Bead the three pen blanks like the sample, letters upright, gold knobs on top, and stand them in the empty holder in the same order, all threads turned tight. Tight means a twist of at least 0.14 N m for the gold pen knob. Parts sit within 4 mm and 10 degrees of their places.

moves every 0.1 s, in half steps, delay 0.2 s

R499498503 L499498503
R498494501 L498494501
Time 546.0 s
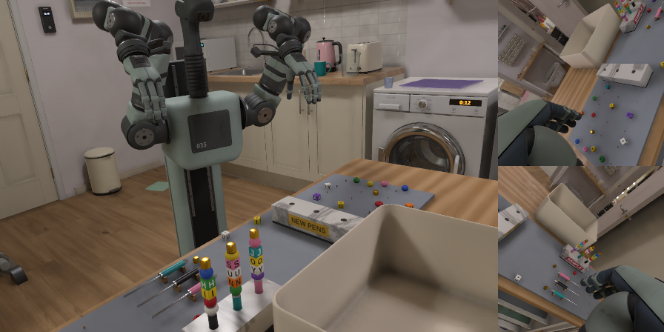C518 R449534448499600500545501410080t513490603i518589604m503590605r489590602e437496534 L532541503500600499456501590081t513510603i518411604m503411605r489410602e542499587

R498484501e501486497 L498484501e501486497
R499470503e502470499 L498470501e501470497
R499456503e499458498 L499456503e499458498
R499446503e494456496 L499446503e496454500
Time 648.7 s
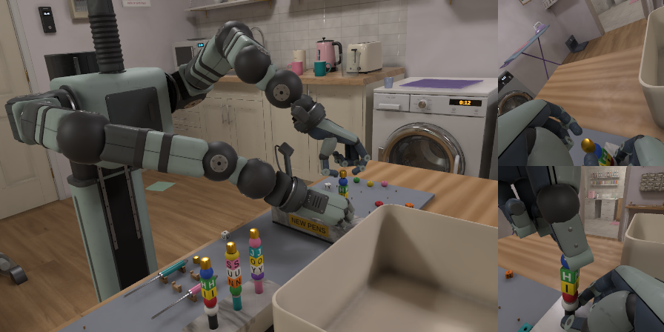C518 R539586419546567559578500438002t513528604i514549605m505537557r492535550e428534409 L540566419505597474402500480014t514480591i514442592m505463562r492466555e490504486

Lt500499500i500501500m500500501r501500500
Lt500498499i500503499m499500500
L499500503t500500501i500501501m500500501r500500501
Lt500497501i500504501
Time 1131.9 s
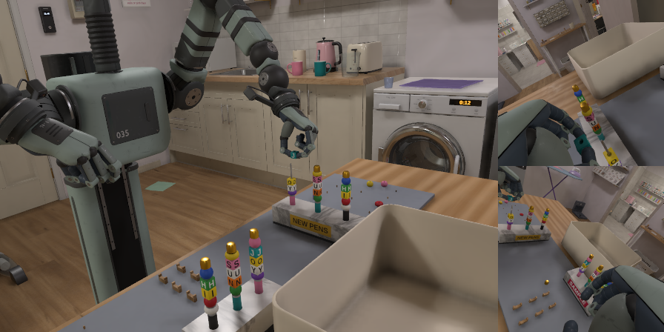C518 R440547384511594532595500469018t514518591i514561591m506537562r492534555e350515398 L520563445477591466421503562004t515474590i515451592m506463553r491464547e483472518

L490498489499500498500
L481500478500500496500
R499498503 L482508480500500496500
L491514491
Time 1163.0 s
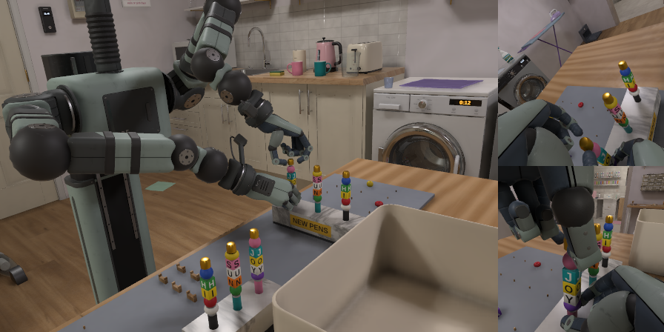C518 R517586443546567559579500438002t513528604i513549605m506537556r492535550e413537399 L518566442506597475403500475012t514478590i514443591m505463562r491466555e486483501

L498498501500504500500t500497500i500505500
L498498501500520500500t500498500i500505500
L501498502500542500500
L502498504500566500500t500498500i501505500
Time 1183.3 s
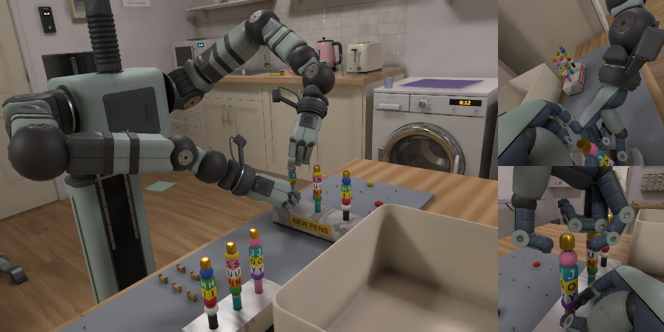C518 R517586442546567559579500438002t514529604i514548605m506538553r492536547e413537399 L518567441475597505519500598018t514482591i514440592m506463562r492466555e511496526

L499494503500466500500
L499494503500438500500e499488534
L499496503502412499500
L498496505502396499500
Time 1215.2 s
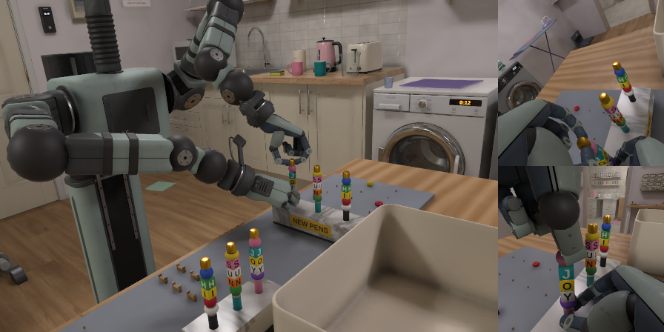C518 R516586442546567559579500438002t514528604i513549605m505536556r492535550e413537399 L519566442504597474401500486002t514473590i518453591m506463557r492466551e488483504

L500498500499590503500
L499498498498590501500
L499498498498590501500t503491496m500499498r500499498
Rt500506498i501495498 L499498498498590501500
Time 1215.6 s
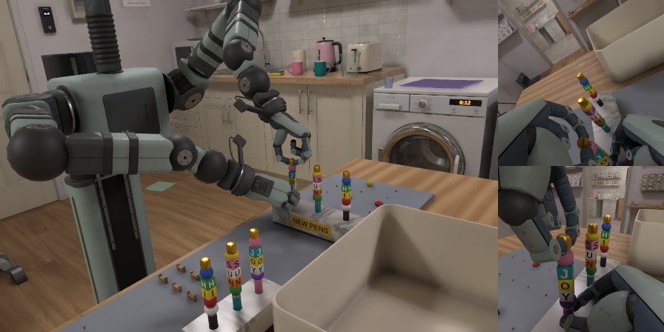C518 R516586442546567558579500438001t514528604i513548605m505536556r492535550e413537399 L519566442488597477411500545002t514473590i519453591m506463554r492466549e501483523

Rt500507498i501494498m500501499r500500499 L499498498498590501500
Rt501508498i501493498m500501498r500501499 L497498499500590500500
Rt501509498i501492498r500501498 L495498498500588500500i499509495r500499500
Ri501492497m500500498 L495498498500578500500
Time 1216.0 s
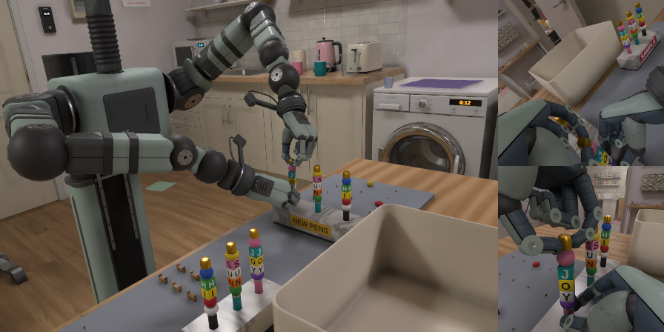C518 R516586442546567558579500438001t514528604i513548605m505537556r492535550e413537399 L518566442476597489457500590003t514473590i519453591m506462553r492465547e509491534

Rt501509497m500500498 L496498500498564501500t502492496
Rr500500499 L496498502498540501500t501496498i498504497
Rt501510497 L498498501500516500500t500501500i499500500r500501500
Li499499500
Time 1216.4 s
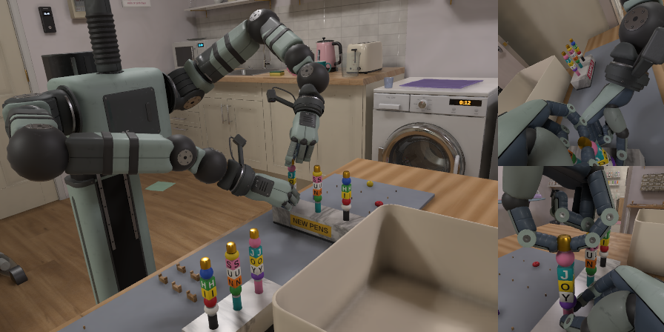C518 R516586442546567558579500438001t514528605i514547605m505537554r492536548e413537399 L518566442474597503512500599002t514473590i520454592m506462553r492464547e512495528

Li500499500
Lt500501500i500499500
Lt500502500i500496500m500500501r500500501
Lt500506500i500491500m500501503r500501503
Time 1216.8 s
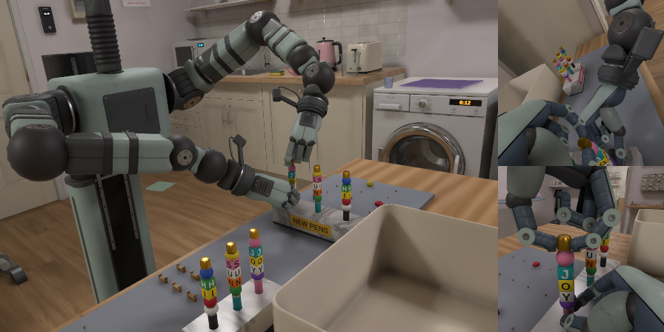C518 R516586442546567558579500438001t514529604i513548605m505537553r492536547e413537399 L518566442475597505520500598005t514474591i519452592m506462553r492465547e512496527

Lt499509499i497489499m500500505r500501505
Lt499507500i496491500m500500505r500501505
Lt500503500i497496500m500500505r500500505
Lt500499500i497499500m500501504
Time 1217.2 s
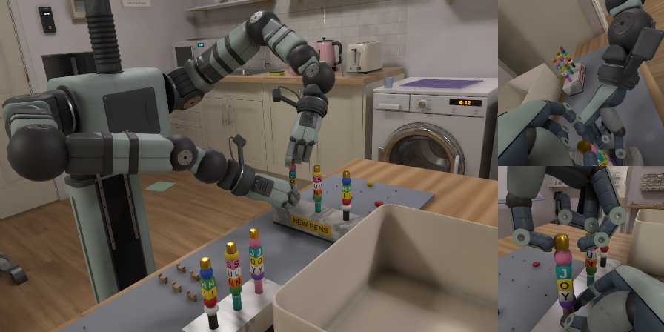C518 R516586442546567558579500438001t514529604i513548605m505537553r492536547e413537399 L518566441475597505519500598014t514480591i519445592m506463555r492466550e512496527

Lm500501504
Lt500498500r500500501
hold
L499496503500484500500
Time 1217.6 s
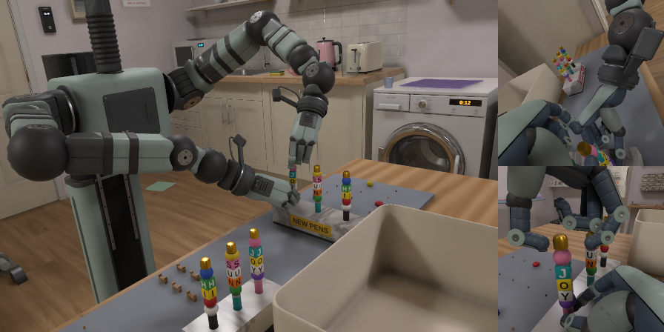C518 R516586442546567558579500438001t514529604i513548605m505537553r492536547e413537399 L518566441475597505519500598018t514482590i515440591m506463561r492466555e512496527

L499494503500460500500
L500494504500432500500e499486536
L498496505502408499500
L498498505502394499500
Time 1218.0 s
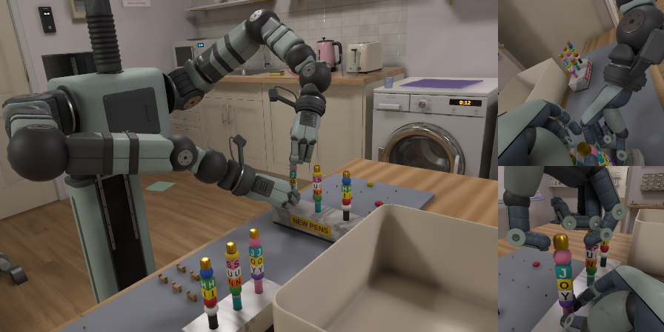C518 R517586442546567559579500438001t514529604i513548605m505537553r492536547e413537399 L518566441474597501506500600017t514481591i514441591m506463562r492466555e511495529

L498498505501392497500
L500498504501392497500
L499498503501390497500e443464414
L496500502499390498500
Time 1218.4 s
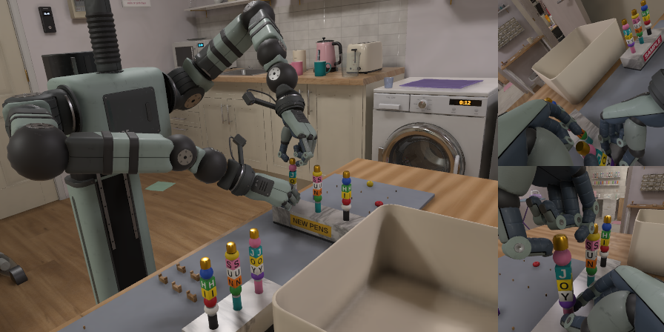C518 R516586442546567558579500438001t514529604i513548605m505537553r492536547e413537399 L518566442479597484438499578017t514481591i514441591m506463562r492466555e507488532

L496502502499392498500
Rt501508498i501493498 L496502502501406497500t500498500i500501500
Rt501504499i501496499 L495504503502426499500t500497499i500503499
Rt500503499i500497499m500500501r500500501 L495504504500454500500t500499500i500502500
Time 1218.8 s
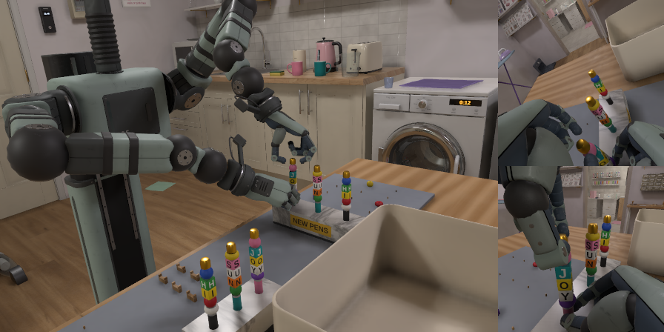C518 R516586442546567559579500438001t514529604i513548605m505537553r492536547e413537399 L519566442497596474401500511017t514481591i514441591m506463562r492466555e494482513

Rm500500502r500499502 L497502504500480500500t500499500
Rm500500503 Lt501496499i501504499m500500498r500500499
Rt501504499r500499502 L499500503t500499500i500501500m499500500r500500501
Lt500498499i500502499r499500500
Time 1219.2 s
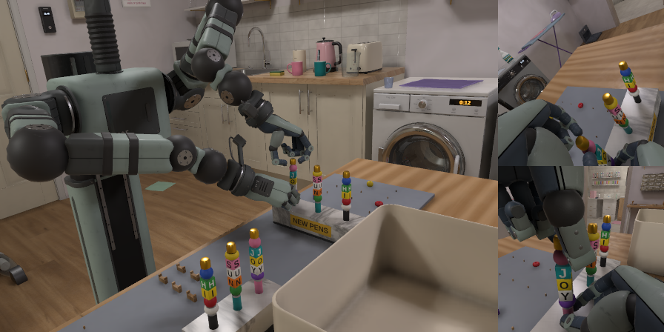C518 R516586442546567559579500438002t514529604i513548605m505537554r492536548e413537399 L519566442507596474403500474014t514479590i514443591m506463562r492466555e487484501

Lt500501501i499498501m500500501r500500501
Li500499501
L501500502
hold
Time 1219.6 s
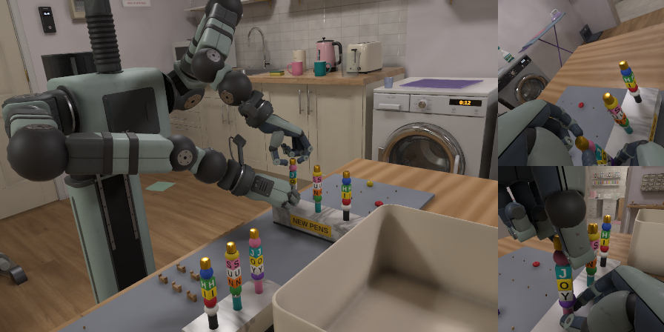C518 R516586442546567559579500438002t514529604i513549605m505537556r492535550e413537399 L519566442507597475403500474010t514477590i515444591m505463562r491466555e487484501

hold
hold
R502498504t500502499i500498499m500500501
R503498505t500501500i500499500m500500501
Rt500499500i500501500m500500499
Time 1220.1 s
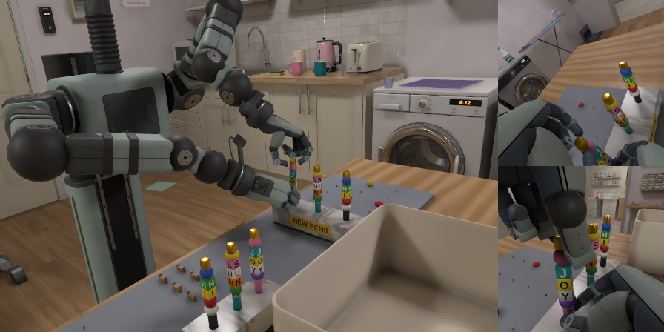C518 R516586442546567559579500438002t514529604i513549605m505537556r492535550e413537399 L519566442507597475403500474012t514478591i514443592m505463562r492466556e487484501

Rm500500499
Rt499502500i500499500m500499506r500499506
Rt500505499i501496499m500499505r500499504
R499500503m500500502r500500502
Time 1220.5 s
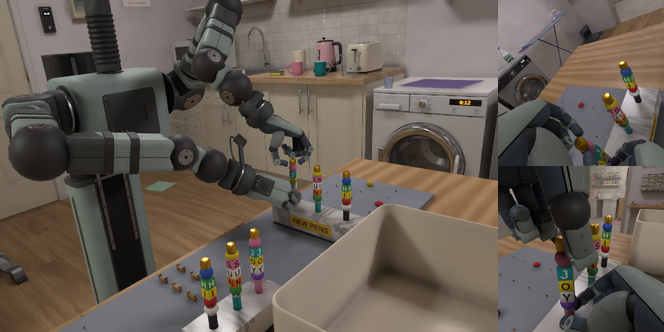C518 R517586442546567559579500438004t513527604i513550605m506537556r492535550e413537399 L519566442507597475403500474012t514478591i514443592m505463562r492466556e487484501

Rt501505499r500501498
Ri500496499m500500498
Rm500500498r500500498
hold
Rr500500499
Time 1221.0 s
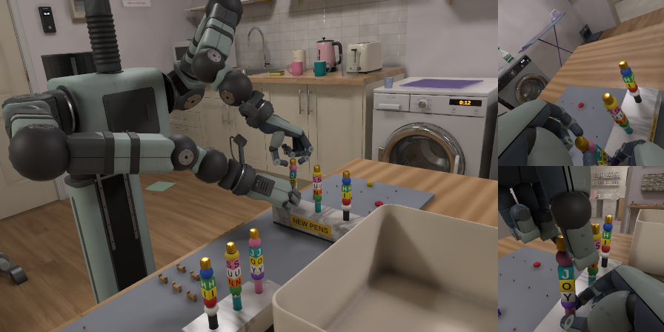C518 R517586442546567559579500438002t513528605i513549605m506537559r492535552e413537399 L519566442507597475403500474012t514478591i514443592m505463562r492466556e487484501

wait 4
R502500504
hold
hold
Rt501506498i501495498m500500499r500500499 L504498503
Rt501507498i501494498m500500498r500501499 L506498504t500498500i500502500
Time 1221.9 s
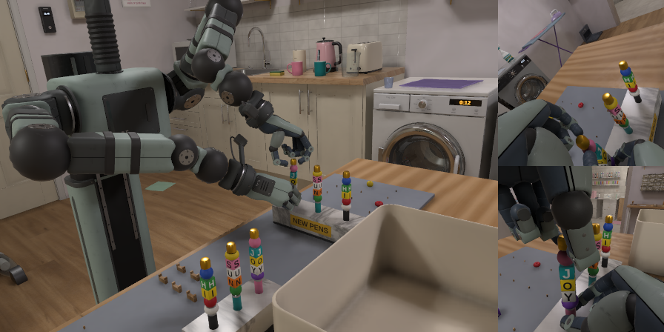C518 R517586442546567559579500438002t513528605i513549605m506537557r492534551e413537399 L519566442507597475403500474012t514478591i514443592m505463562r492466556e487484501

Rt501508498i501493498r500501498 L504498505t500495500i500505500
Rt501509497m500500498
Rt501510497i501492497m500500498r500501498 Li501505500
Rm500500498r500501498 Lt500503500i501505500
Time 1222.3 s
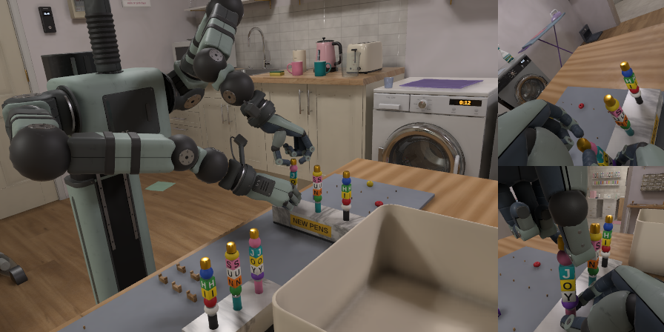C518 R517586442546567559579500438002t513528604i513549605m506537556r492535549e413537399 L520566442507597475403500474008t514475591i515446592m505463562r492466556e487484501

Li501505500
Rm500501498 Li500505500
Li500505500
Li500505499
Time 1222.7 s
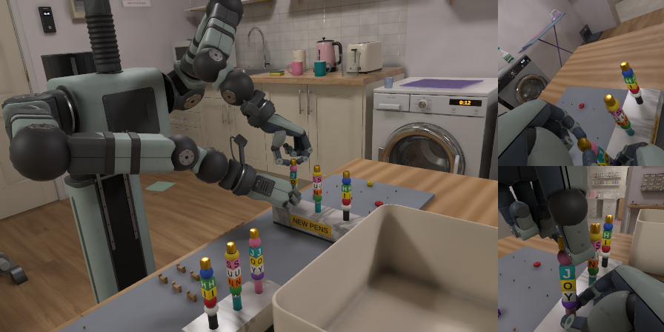C518 R517586442546567559579500438001t513529604i513549605m506537554r492536547e413537399 L520566442507597475403500474007t514477591i516452592m505463562r492466556e487484501

Lt501497498i501502498
Lt501492497i501504496m500500498r500500498
Lt501489496i502507495m500500497
Lr500500497
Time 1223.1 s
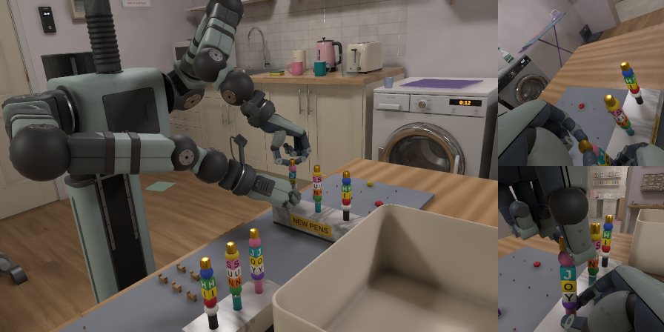C518 R517586442546567559579500438002t513529604i513548605m506538553r492536547e413537399 L520566442507597475403500474005t514477591i516454592m505463562r492466556e487484501

Lt501491496i502510495m500500497
L499498503500504500500t501491496m500500497r500500498
L499498503500522500500i500511494r500500498
L501498502500542500500m500500497r500500498
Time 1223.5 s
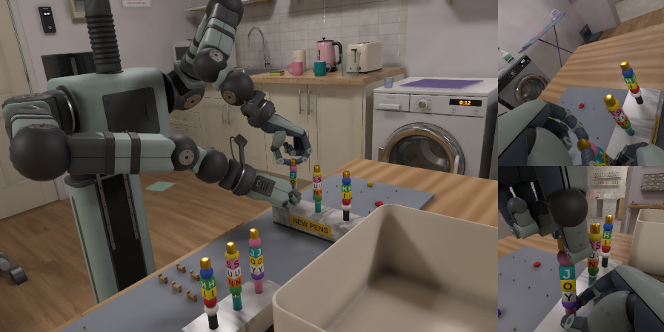C518 R517586442546567559579500438002t513529604i513548605m506538553r492536547e413537399 L520566442507597475403500474003t514474590i515454592m506463558r492466553e487484501

L501498502500564500500
L501498502499582503500m500500498r500500498
L500498500499588503500m500500498r500500498
L500498500498588501500e567526592
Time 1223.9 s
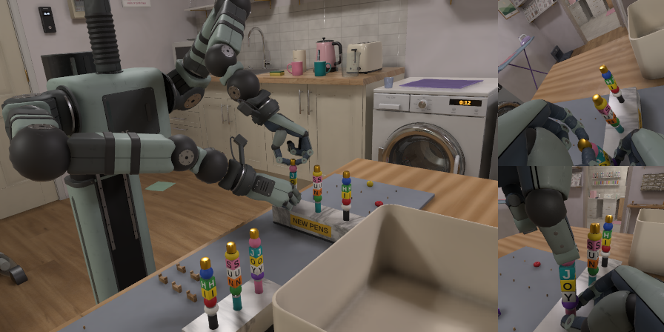C518 R517586442546567559579500438002t513529604i513548605m506538553r492536547e413537399 L519566442498597475401500511003t514474591i517455592m506463555r492466551e492482509

L499498498498590501500t501490495i500510494m500499498r500499498
Rt502510497 L499498498498590501500
L499498498500590500500
L497498499500590500500
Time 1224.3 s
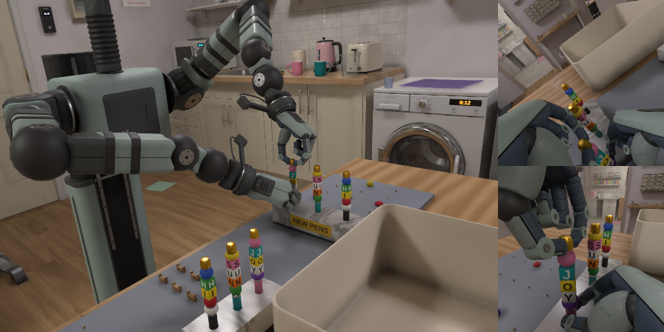C518 R517586442546567558579500438002t513529604i513548605m506538553r492536547e413537399 L519566442482597481428500569003t514474591i517454592m506463553r492466548e505486529

L497498499500590500500r500499499
L497498499498588501500
L496500500498574501500
L496500502500556500500t502492497i500508495
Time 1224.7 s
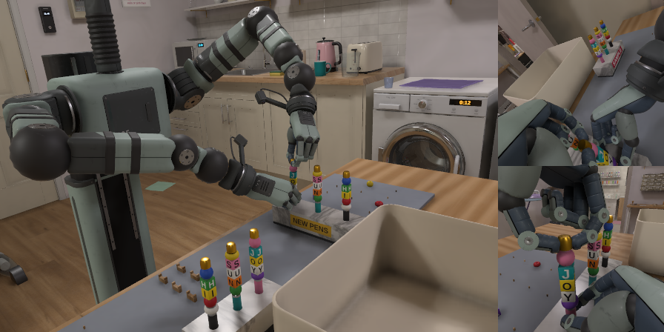C518 R517586442546567558579500438002t513529604i513548605m506538553r492536547e413537399 L519566442475597496485500599004t514474591i517454592m506462553r492465547e511493533

R499498503 L496500502503532501500t501497499i500503499
Lt500501500i501500500
Li502499500
Lt500501500i501499500
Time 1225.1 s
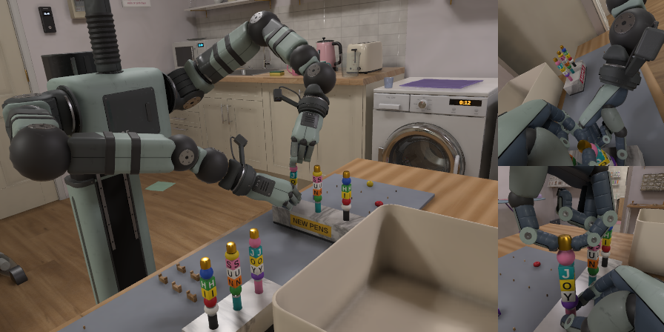C518 R517586442546567559579500438002t513529604i513548605m506538553r492536547e413537399 L519566442474597505520500598004t514475591i516454592m506462553r492464547e512496527

Lt500501500i500499500
Lt500503500i500497500
Lt499507500i499491499m500501503r500501503
Lt499508501i498488499m500500505r500502505
Lt500505499m500500506r500502506
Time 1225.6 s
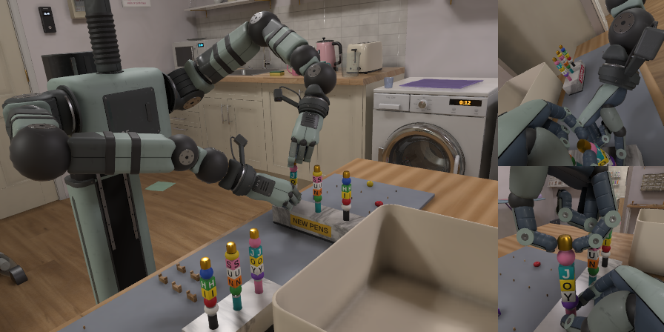C518 R517586442546567558579500438002t513529604i513549605m506538552r492536547e413537399 L519567442474597505519500598008t514478591i517451593m506462553r492464547e512496527

Lt500501499i498495500m500500505r500501505
Lt500498499m500500504r500500504
Li499500500m500501504
hold
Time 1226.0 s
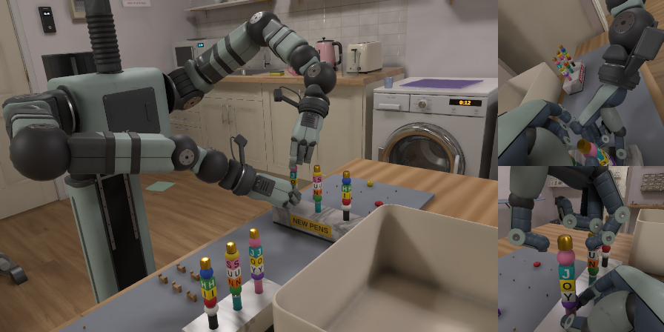C518 R517586442546567558579500438002t513529604i513549605m506538553r492536547e413537399 L519567442474597505519500598019t513483591i515440592m506463559r492466553e512496527

L499496503499496498500t501499500
L499494503499478498500
L499494503500454500500
L500496504500424500500
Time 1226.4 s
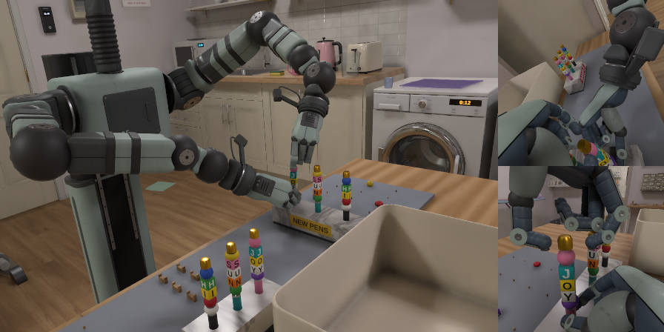C518 R517586442546567559579500438002t513529604i513548605m506538552r492536547e413537399 L519566442475597504516500599017t514482591i514440592m506464562r492466555e512496527

L500496504500402500500e491478531
L498496505500394500500
L498498505501390497500
L497498504501390497500
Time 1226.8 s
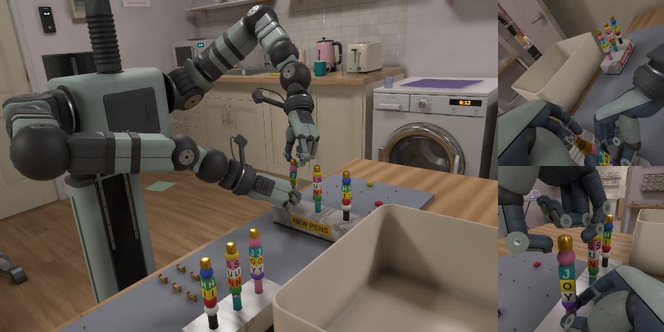C518 R517586442546567558579500438002t513529604i513549605m506538552r492536547e413537399 L519566442476596489458500591017t514481591i514440592m506464562r492466555e510492534

L497498504501390497500
L499500503502390499500
L498500501501394497500t500498500i500502500
Rt503510497i501492498 L495504503501410497500t500499500
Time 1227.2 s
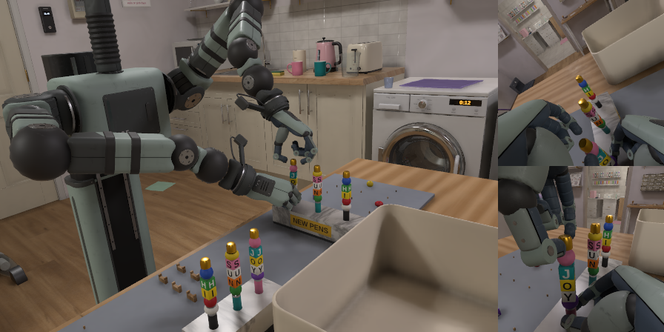C518 R517586442546567558579500438002t513529604i513549605m506538552r492536547e413537399 L519565442491597476406500533017t514481591i514440592m506464562r492466555e501483523

L495506503500434500500t500496499i500504499m500500499r500500499e464522424
L497504504500464500500t500498500i500501500m499500500r500500501
Lt500497499i501503499r499500500
Lt500501500i500499500r500500501
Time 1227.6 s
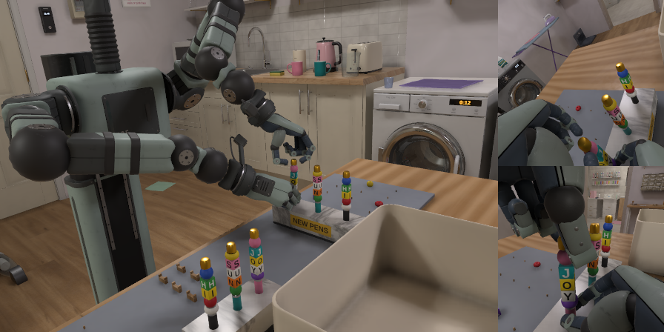C518 R517586442546567559579500438002t514529604i513549605m506538552r492536547e414537399 L519566442506596474403500476013t514479590i514443591m506464562r492466555e488484503

Lt500499500i500502500
Lt500500501m501500500
Lt500496500i500505500
L503498501t500496500
Lt500496500i500505500
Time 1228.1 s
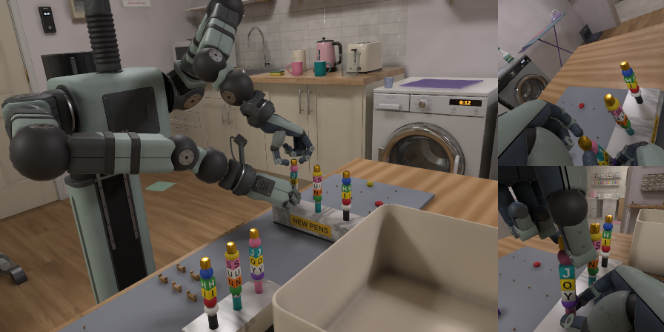C518 R517586442546567558579500438002t514529604i513549605m506538552r492536547e413537399 L519566443507597475403500474011t514478590i514444591m505464562r492466556e488484501

L501500502500504500500t500497500i500505500
L499500503500522500500t500502500i500505500
L501498502500542500500t500503500i500505500
L501498502498564501500t500500499i500502499
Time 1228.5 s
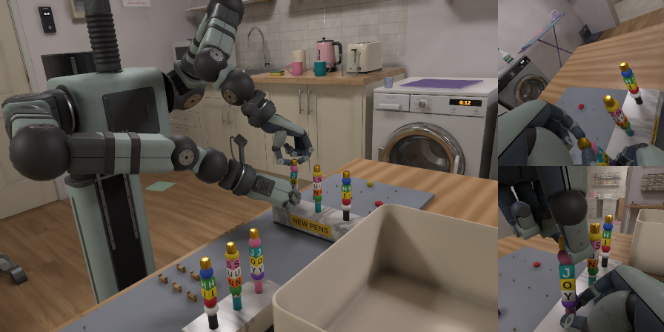C518 R517586442546567559579500438002t514529604i513549605m506538552r492536547e413537399 L520566442506597475403500475005t514474591i515450592m506464562r492466556e488484501

L501498502498580501500t501494498i501504497m500500498r500500498
L501498502498588501500t501490496i501506495m500500497
L500498500500590500500t501491496i502507495r500500497
L499498498500590500500t501491496i502509495m500500497e559536580
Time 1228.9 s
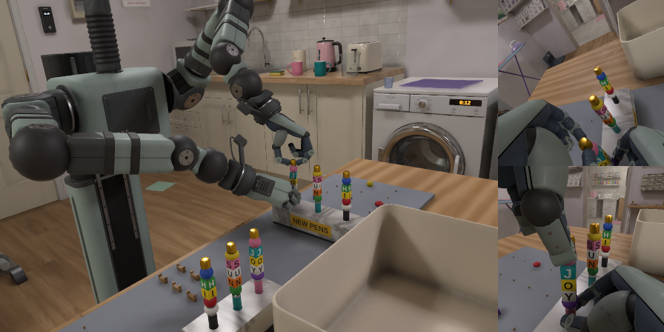C518 R517586442546567559579500438002t514529604i513549605m506538552r492536547e413537399 L520566442495597475402500519004t514475590i515453591m506464562r492466555e496482514

L498496496498590501500m500500497r500500498
L499496498498590501500t500492497i500508496r500500498
L497496499498590501500t500496499i499505498m500500497r500500498
L496498497500590500500i499504498r500500498
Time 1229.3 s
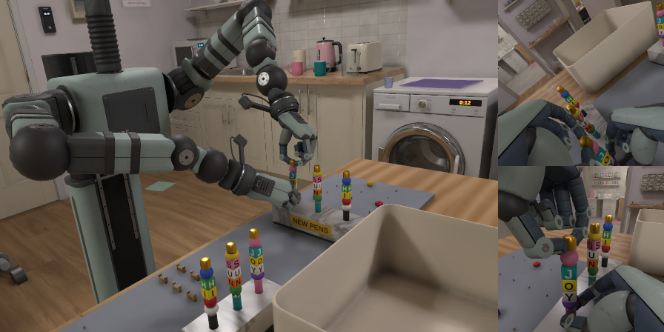C518 R517586442546567558579500438002t514529604i513549605m506538552r492536547e413537399 L519566442481597483433500574002t515473590i517453591m506464558r492466553e507488531

L496498497500588500500m500500497r500500498
L496500500500574500500m500499498r500500498
L496500502498556501500t501497499i501503499
L496500502498532501500t500499500i500501500m500500501r500500501
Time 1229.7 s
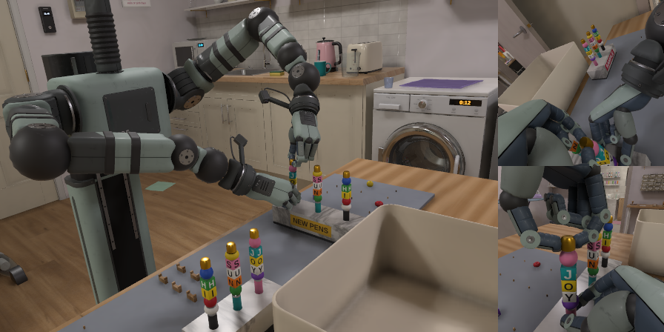C518 R517586442546567558579500438002t514529604i513549605m506538552r492536547e413537399 L519566441474597498493500600003t514473591i515453592m506464555r492466550e512494531

Lt500501500i500499500
hold
Lt500501500i500499500
Lt500501500i500499500
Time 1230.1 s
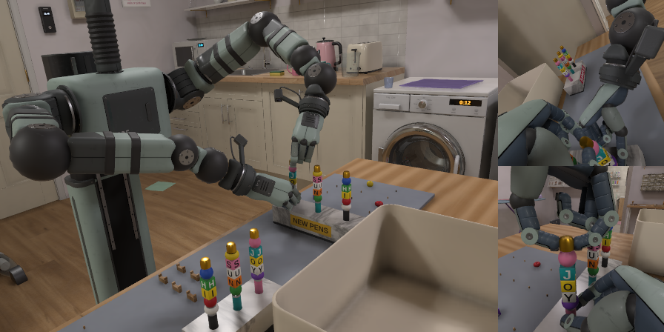C518 R517586442546567558579500438002t514529604i513548605m506538552r492536547e413537399 L519566442475597504520501598004t515474591i515452592m506463555r492466550e512497527

Lt500503500i500496500
Lt500507500i499491499m500500502r500500502
Lt499509501i498490500m500500505r500500503
Lt499505500r500500504
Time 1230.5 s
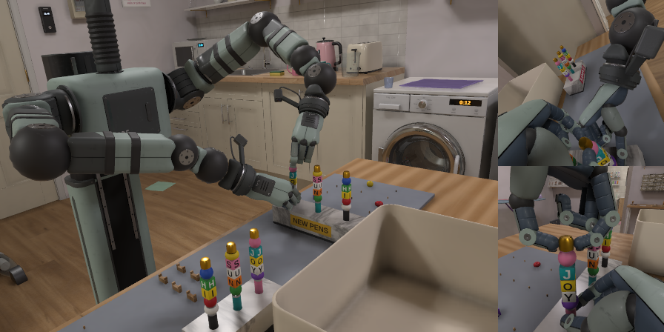C518 R517586442546567558579500438002t514529604i513549605m506538552r492536547e413537399 L519567442475597504519501598006t514476591i515450592m506463555r492466550e512497527

L498498501t499500499i499496500m499500505
Lt500498499r500500502
hold
Lm500500501
